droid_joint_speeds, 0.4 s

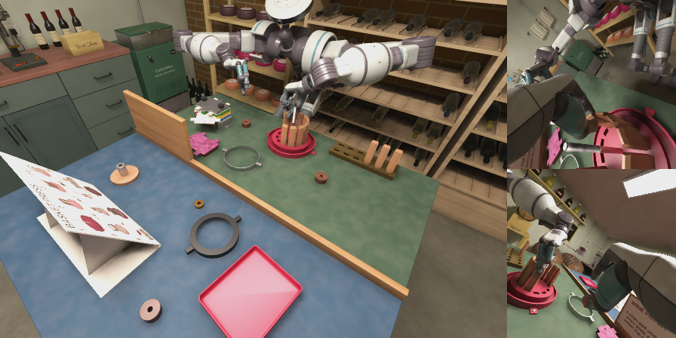R joints 129 47 -86 130 29 -28 68, 654 107 194, 38 60 -71, 39 59 71, 24, tips 21 27 153, 22 89 154, 8 54 93. L joints 1 110 39 111 147 -68 -95, 605 307 123, 22 -18 -96, 40 91 -7, 2, tips 21 -41 152, 25 -72 155, 8 -56 79. Torso joints 273. Base. Camera 1450 779 660, -58 -45 -67, -62 79 1

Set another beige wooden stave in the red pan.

[0.00, -0.01, 0.00, 0.00, 0.00, -0.01, 0.00, 0.80, 0.000, 0.000, 0.000, 0.000, 0.000, 0.000, 0.000, 0.000, 0.000, 0.40, -0.19, -0.01, -0.01, -0.13, -0.13, 0.55, 0.92, 0.000, 0.004, 0.002, 0.000, -0.010, -0.001, 0.000, 0.001, 0.022, 0.000, 0.000, 0.000, 0.000]
